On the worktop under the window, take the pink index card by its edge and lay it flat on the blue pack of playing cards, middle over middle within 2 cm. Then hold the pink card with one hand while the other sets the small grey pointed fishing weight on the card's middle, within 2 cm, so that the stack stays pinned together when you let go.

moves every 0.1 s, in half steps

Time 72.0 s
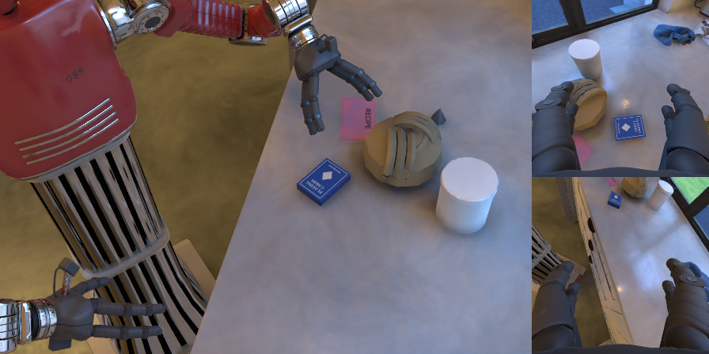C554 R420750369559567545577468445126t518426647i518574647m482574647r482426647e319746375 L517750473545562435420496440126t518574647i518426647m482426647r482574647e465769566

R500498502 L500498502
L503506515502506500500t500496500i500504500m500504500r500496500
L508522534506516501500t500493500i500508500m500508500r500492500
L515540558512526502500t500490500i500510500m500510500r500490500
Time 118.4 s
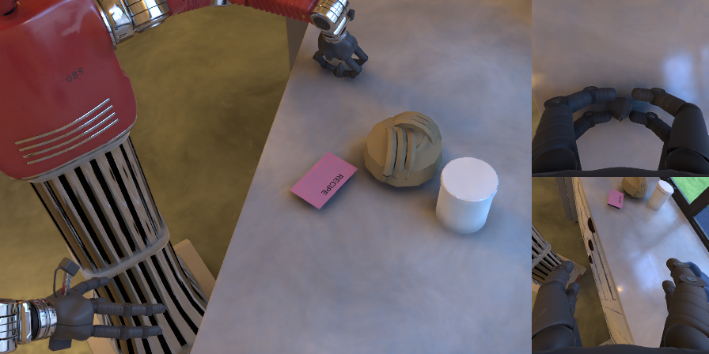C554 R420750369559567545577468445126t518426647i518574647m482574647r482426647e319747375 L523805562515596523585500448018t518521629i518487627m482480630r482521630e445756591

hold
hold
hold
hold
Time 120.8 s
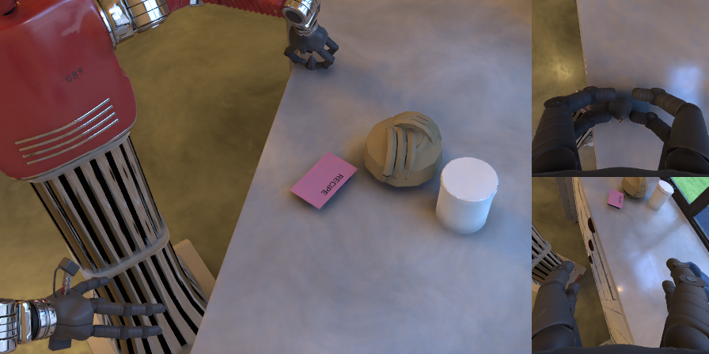C554 R420750369559567545577468445126t518426647i518574647m482574647r482426647e319747375 L503805571510596526594500465018t518521629i518487627m482480630r482521630e427758595

L460504517500488502500
L469504514500490502500
L475504511
L480504508500496502500i500499500
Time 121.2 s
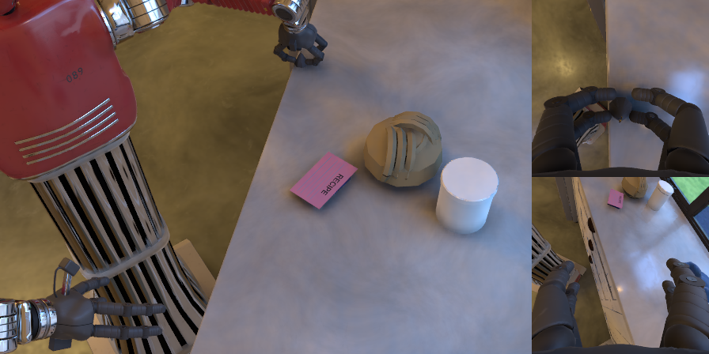C554 R420750369559567545577468445126t518426647i518574647m482574647r482426647e319747375 L497805574508596526596500471018t518521629i518487627m482480630r482521630e420758596

L489504506500496500500t500502500i500496501m500503498r500496498
L496504501t500504502i500490503m500497500r500502500
Lt500506502i500487503m500493501r500506500
Lm500492502r500507501
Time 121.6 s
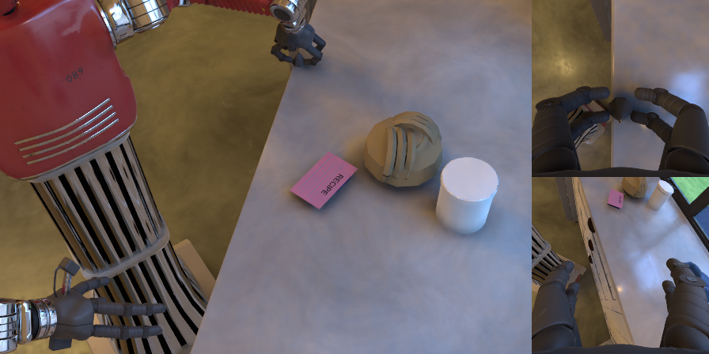C554 R420750369559567545577468445126t518426647i518574647m482574647r482426647e319747375 L496806574508596526596500472033t518526630i518477630m482476630r482524630e418758596

Li500494501m500494501
hold
Lm500499500
hold
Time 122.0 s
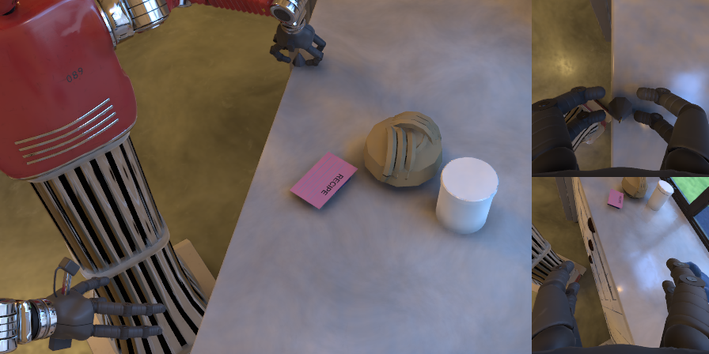C554 R420750369559567545577468445126t518426647i518574647m482574647r482426647e319747375 L496806574508596526596500472038t518527631i518473630m482472631r482527631e418758596

hold
hold
L499502504492500488500
L497504505484502476500
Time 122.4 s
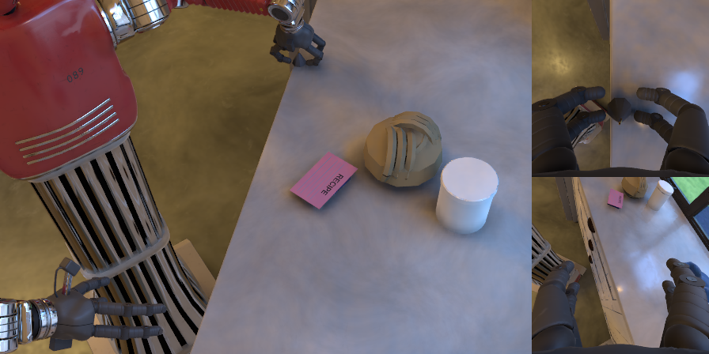C554 R420750369559567545577468445126t518426647i518574647m482574647r482426647e319747375 L496807575513597522596493472038t518527631i518473630m482472631r482527631e416758595

L495504507483502472500e421524478
L497504505483502472500e422538462
L499504506483502472500e428544451
L499504506485502475500
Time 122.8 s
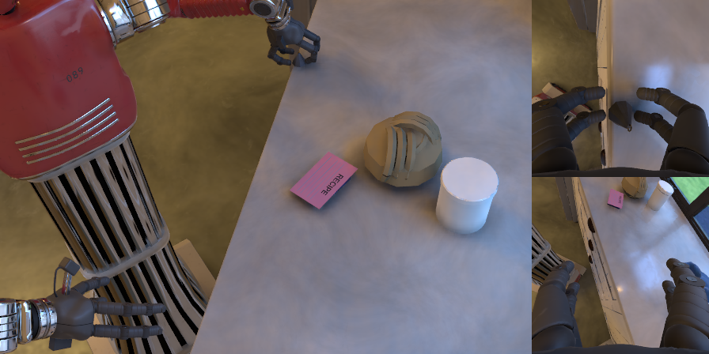C554 R420750369559567545577468445126t518426647i518574647m482574647r482426647e319746375 L496808575531594511592473473038t518527631i518473630m482472631r482527631e399766588

L497502504491500486500
hold
L500500500500500500500
hold
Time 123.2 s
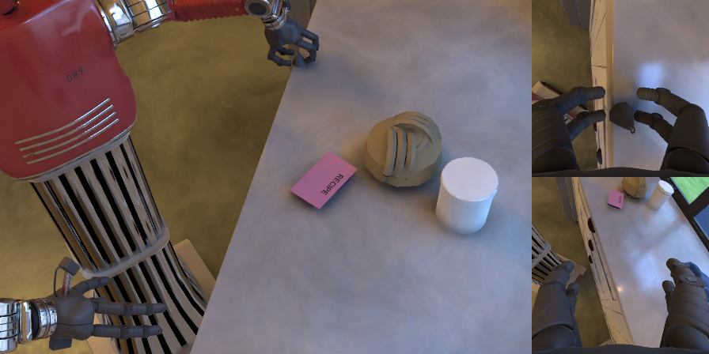C554 R420750369559567545577468445126t518426647i518574647m482574647r482426647e319747375 L496808576537593507590466474038t518527631i518473630m482472631r482527631e395767585

hold
L500494502
L500492502t500498500i500501500m500502500r500498500
L500494502502500498500t500494500i500505500m500505500r500495500
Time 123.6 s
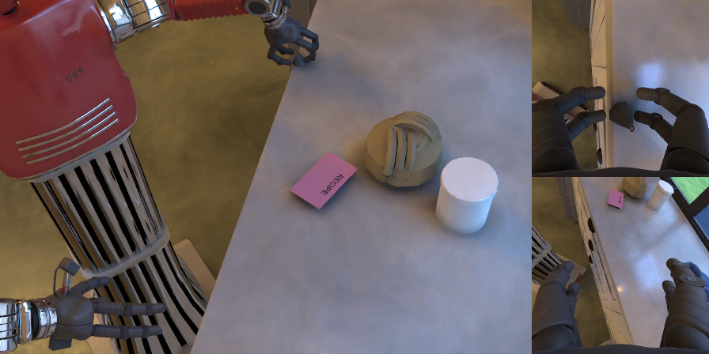C554 R420750369559567545577468445126t518426647i518574647m482574647r482426647e319747375 L496808576537593507590466474038t518527631i518473630m482473631r482527631e395767586

Lt500491500i500508500m500509500r500492500
L500498500500500500500t500490500i500511500m500511500r500490500
Lt500492500i500511500m500499500r500501500
Lt500494500i500505500r500501499
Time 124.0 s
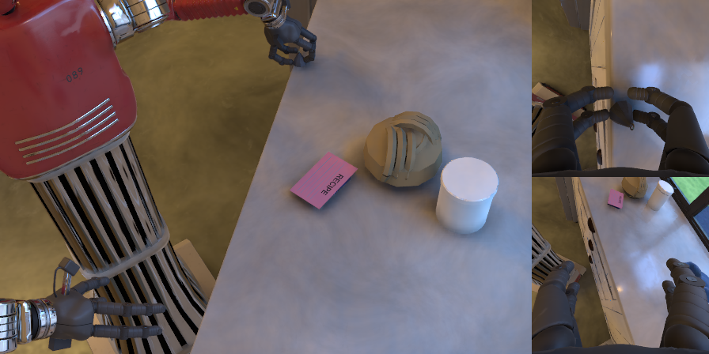C554 R420750369559567545577468445126t518426647i518574647m482574647r482426647e319747375 L496807576537593508590466473014t518515631i518485631m482476632r482525632e395767586

Lt500495500i500505500
Lt500505499i500501499m500506498r500495498
Lt500505498i500504497m500510497r500491497
Lt500501497i500507495m500513495r500488495
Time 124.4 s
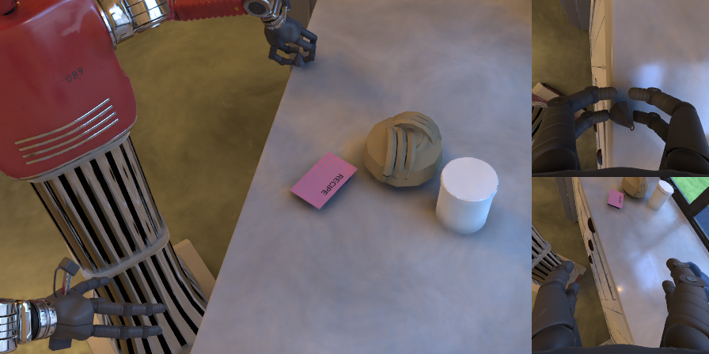C554 R420750369559567545577468445126t518426647i518574647m482574647r482426647e319747375 L496807576537593508590466473012t518517629i518489629m482478631r482524631e395767586

Li500507496m500513495r500487495
Lm500512495
hold
Li500501500
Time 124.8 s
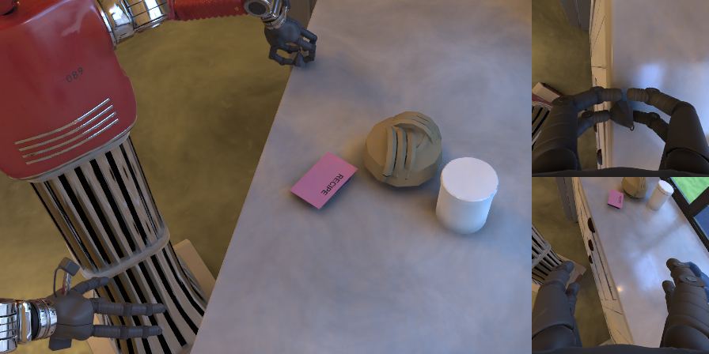C554 R420750369559567545577468445126t518426647i518574647m482574647r482426647e319747375 L496807576537593508590466473004t518514628i518495626m482479630r482524631e395767586

hold
hold
hold
hold
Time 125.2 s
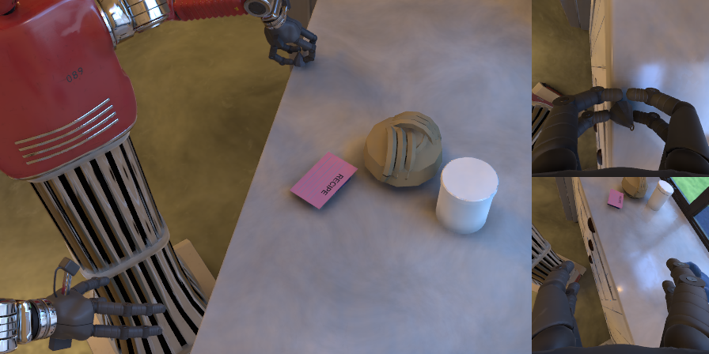C554 R420750369559567545577468445126t518426647i518574647m482574647r482426647e319747375 L496807576537593508590466473003t518514628i518495626m482479630r482524631e395767586

hold
hold
hold
hold
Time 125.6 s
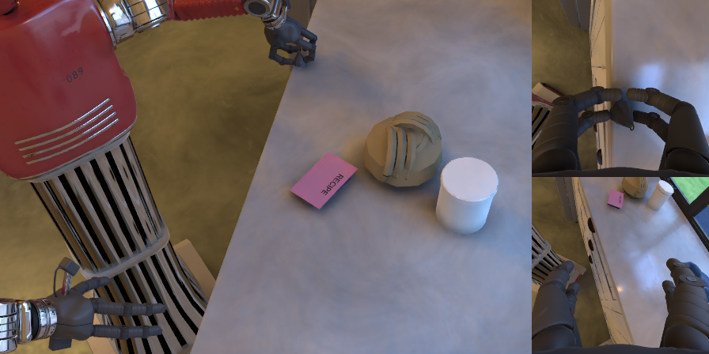C554 R420750369559567545577468445126t518426647i518574647m482574647r482426647e319747375 L496807576537593508590466473003t518514628i518495626m482479630r482524631e395767586

hold
hold
hold
hold
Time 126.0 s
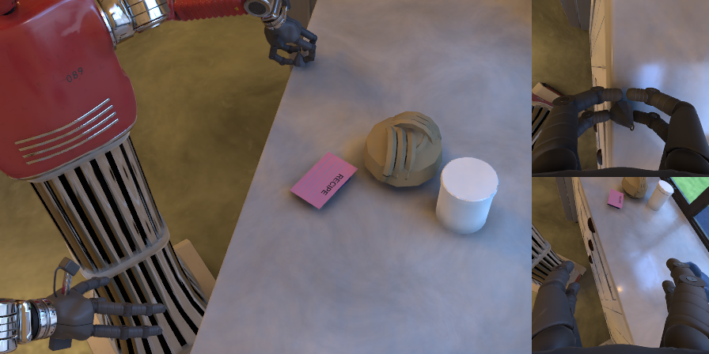C554 R420750369559567545577468445126t518426647i518574647m482574647r482426647e319747375 L496807576537593508590466473003t518514628i518495626m482479630r482524631e395767586

hold
hold
hold
hold
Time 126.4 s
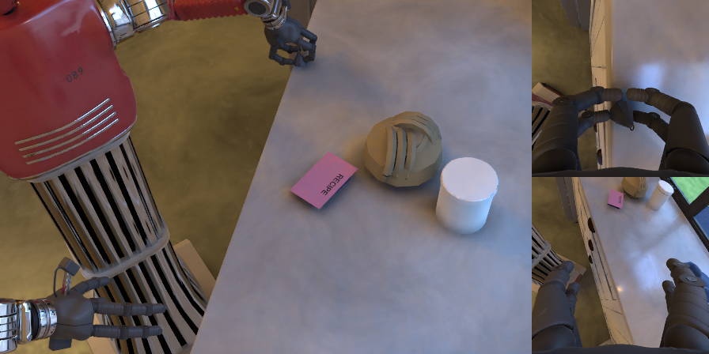C554 R420750369559567545577468445126t518426647i518574647m482574647r482426647e319747375 L496807576537593508590466473003t518514628i518495626m482479630r482524631e395767586

hold
hold
hold
hold
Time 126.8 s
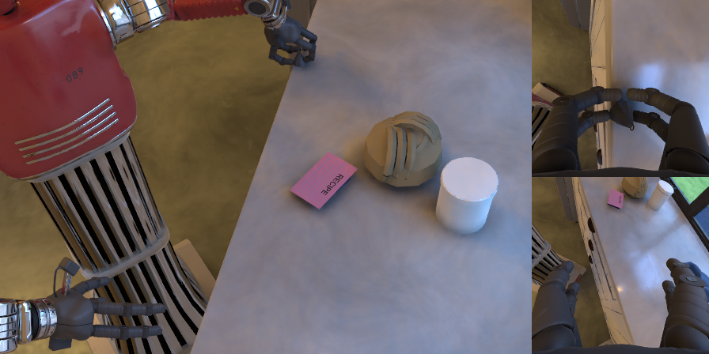C554 R420750369559567545577468445126t518426647i518574647m482574647r482426647e319747375 L496807576537593508590466473003t518514628i518495626m482479630r482524631e395767586

hold
hold
hold
hold
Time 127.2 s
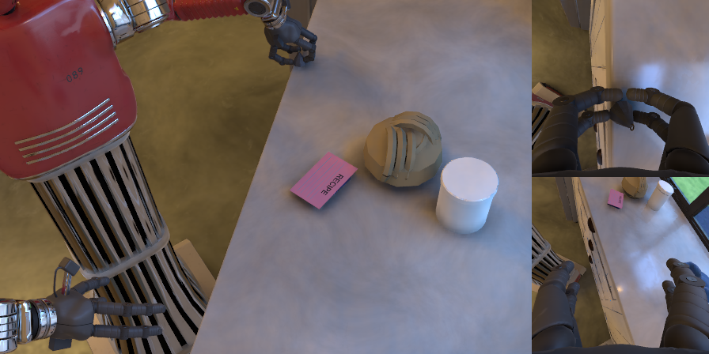C554 R420750369559567545577468445126t518426647i518574647m482574647r482426647e319747375 L496807576537593508590466473003t518514628i518495626m482479630r482524631e395767586

hold
hold
hold
hold
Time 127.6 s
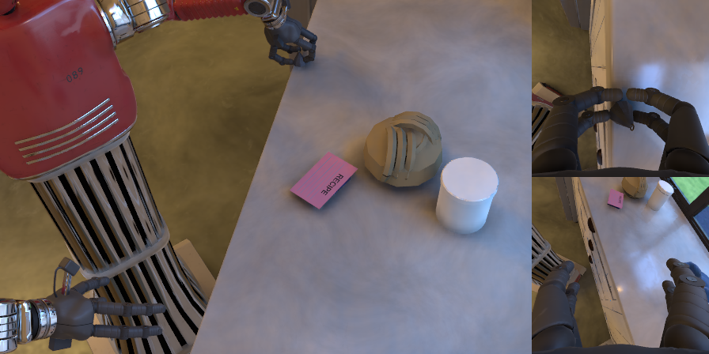C554 R420750369559567545577468445126t518426647i518574647m482574647r482426647e319747375 L496807576537593508590466473003t518514628i518495626m482479630r482524631e395767586

hold
hold
hold
hold
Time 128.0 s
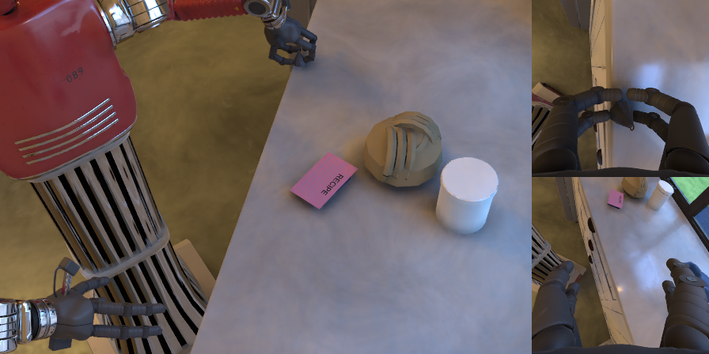C554 R420750369559567545577468445126t518426647i518574647m482574647r482426647e319747375 L496807576537593508590466473003t518514628i518495626m482479630r482524631e395767586

hold
hold
hold
hold
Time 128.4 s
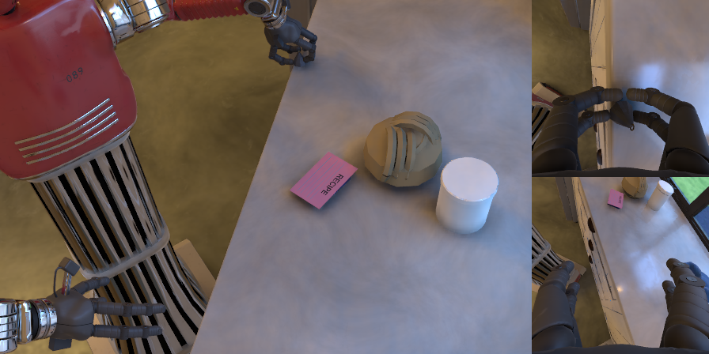C554 R420750369559567545577468445126t518426647i518574647m482574647r482426647e319747375 L496807576537593508590466473003t518514628i518495626m482479630r482524631e395767586

hold
L498494500
L498490500
L500488502
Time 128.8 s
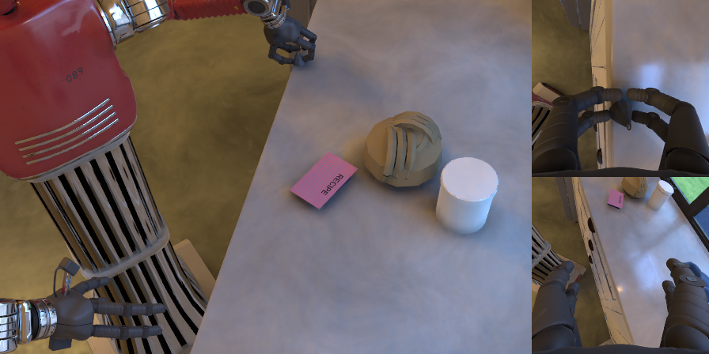C554 R420750369559567545577468445126t518426647i518574647m482574647r482426647e319747375 L496807576537593508590466473003t518514628i518495626m482479630r482523631e395766586

L502488502
L500492500
hold
hold
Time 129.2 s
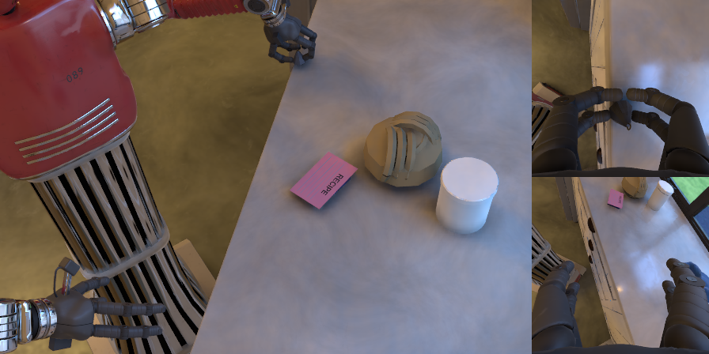C554 R420750369559567545577468445126t518426647i518574647m482574647r482426647e319747375 L496805576537593508590466473003t518514628i518495626m482479630r482523631e395766586

hold
hold
hold
hold
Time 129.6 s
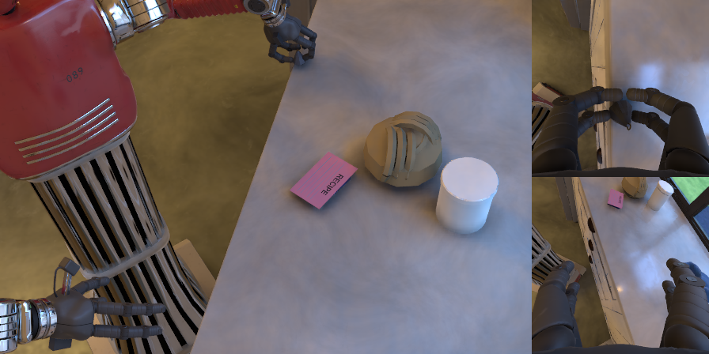C554 R420750369559567545577468445126t518426647i518574647m482574647r482426647e319747375 L496805576537593508590466473003t518514628i518495626m482479630r482523631e395766586

hold
hold
hold
hold
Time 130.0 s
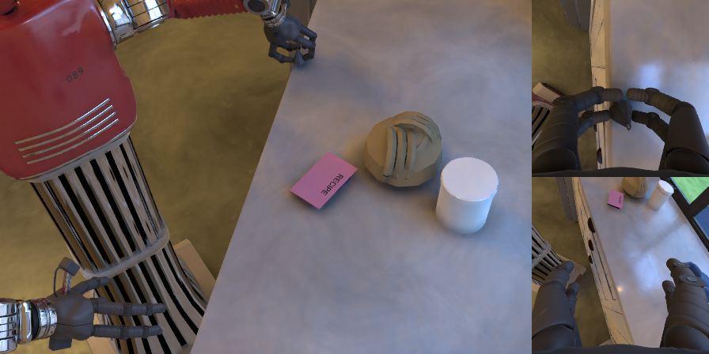C554 R420750369559567545577468445126t518426647i518574647m482574647r482426647e319747375 L496805576537593508590466473003t518514628i518495626m482479630r482523631e395766586

hold
hold
hold
hold
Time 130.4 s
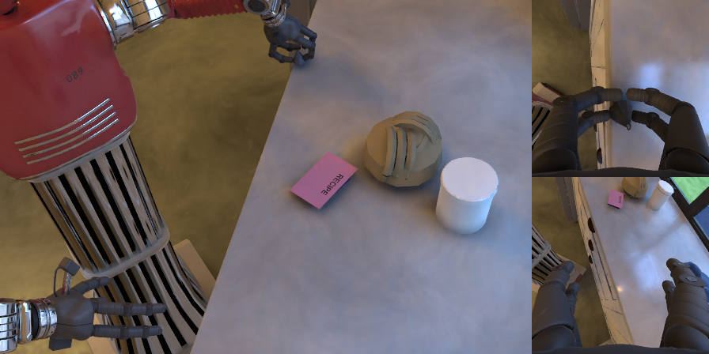C554 R420750369559567545577468445126t518426647i518574647m482574647r482426647e319747375 L496805576537593508590466473003t518514628i518495626m482479630r482523631e395766586

hold
hold
hold
hold
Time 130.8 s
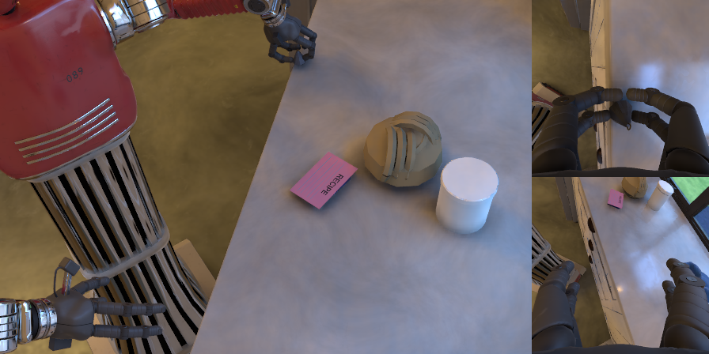C554 R420750369559567545577468445126t518426647i518574647m482574647r482426647e319747375 L496805576537593508590466473003t518514628i518495626m482479630r482523631e395766586

hold
hold
hold
hold
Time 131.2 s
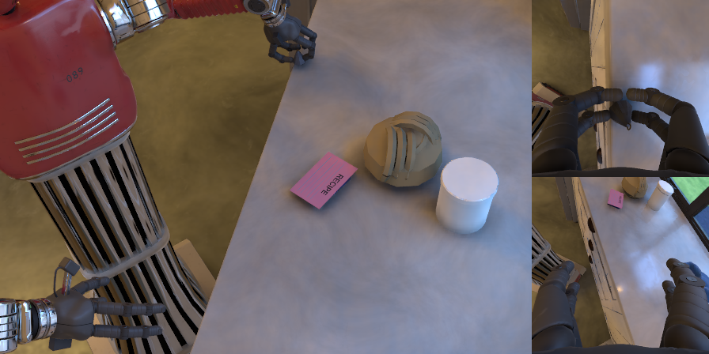C554 R420750369559567545577468445126t518426647i518574647m482574647r482426647e319747375 L496805576537593508590466473003t518514628i518495626m482479630r482523631e395766586

hold
hold
hold
hold
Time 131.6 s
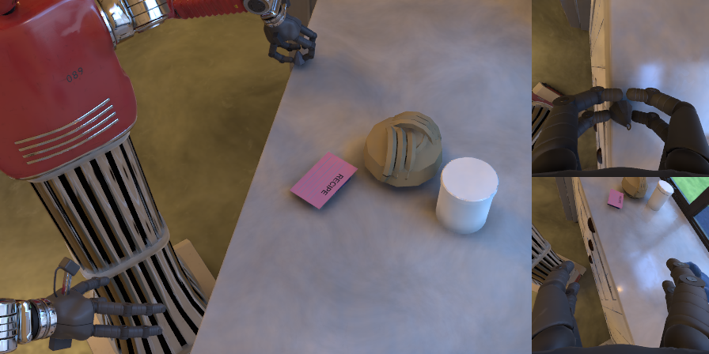C554 R420750369559567545577468445126t518426647i518574647m482574647r482426647e319747375 L496805576537593508590466473003t518514628i518495626m482479630r482523631e395766586

hold
hold
hold
hold
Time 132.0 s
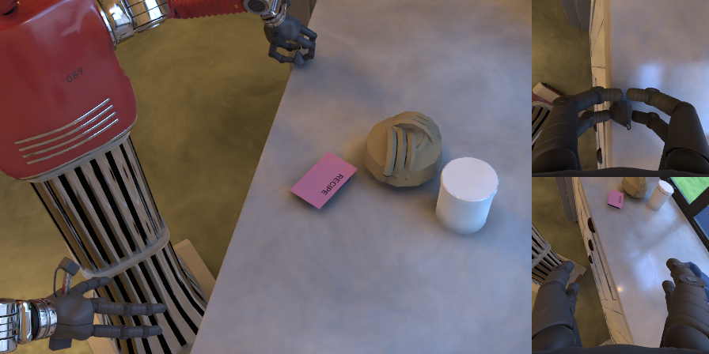C554 R420750369559567545577468445126t518426647i518574647m482574647r482426647e319747375 L496805576537593508590466473003t518514628i518495626m482479630r482523631e395766586

hold
hold
hold
hold
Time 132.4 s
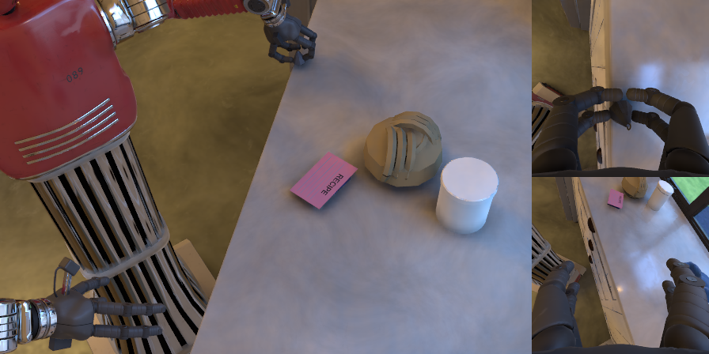C554 R420750369559567545577468445126t518426647i518574647m482574647r482426647e319747375 L496805576537593508590466473003t518514628i518495626m482479630r482523631e395766586

hold
hold
hold
hold
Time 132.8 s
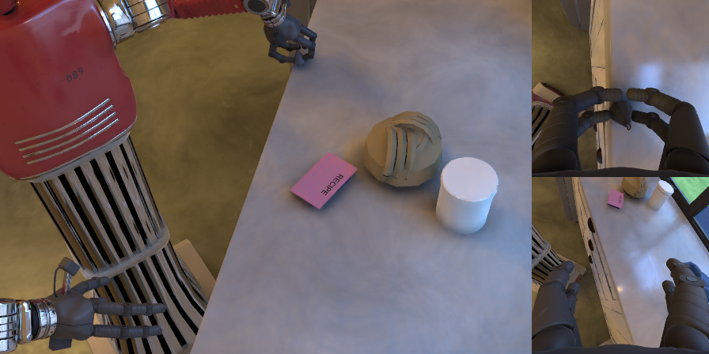C554 R420750369559567545577468445126t518426647i518574647m482574647r482426647e319747375 L496805576537593508590466473003t518514628i518495626m482479630r482523631e395766586

hold
hold
hold
hold
